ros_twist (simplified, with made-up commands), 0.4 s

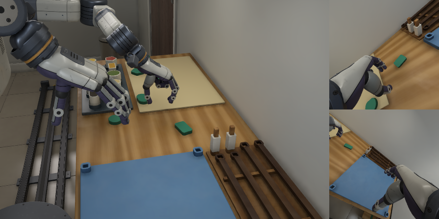R 371 -414 273, 0 0 -100, 100 0 0, 96, tips 15 -12 123, 21 106 124, 4 106 125, -13 107 122, -28 104 102. L 575 -44 83, 0 0 -100, -100 4 0, 51, tips 15 -14 124, 24 -79 125, 6 -79 126, -10 -40 66, -22 -39 60. Base. Camera 397 -931 582, 18 84 -51, 98 -21 -1

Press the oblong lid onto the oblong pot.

right_twist: {linear: {x: 0.000, y: 0.000, z: 0.000}, angular: {x: 0.00, y: 0.00, z: 0.00}}
right_gripper: {position: 0.096}
right_thumb: {thumb_x: 0.000, thumb_y: 0.000, thumb_z: 0.000}
right_index: {index_x: 0.000, index_y: 0.000, index_z: 0.000}
right_middle: {middle_x: 0.000, middle_y: 0.000, middle_z: 0.000}
right_ring: {ring_x: 0.000, ring_y: 0.000, ring_z: 0.000}
right_little: {little_x: 0.000, little_y: 0.000, little_z: 0.000}
left_twist: {linear: {x: 0.125, y: -0.130, z: -0.043}, angular: {x: -0.01, y: -0.02, z: 0.64}}
left_gripper: {position: 0.051}
left_thumb: {thumb_x: 0.000, thumb_y: 0.000, thumb_z: 0.000}
left_index: {index_x: 0.000, index_y: 0.000, index_z: 0.000}
left_middle: {middle_x: 0.000, middle_y: 0.000, middle_z: 0.000}
left_ring: {ring_x: 0.000, ring_y: 0.000, ring_z: 0.000}
left_little: {little_x: 0.000, little_y: 0.000, little_z: 0.000}
cmd_vel: {linear: {x: 0.000, y: 0.000}, angular: {z: 0.000}}
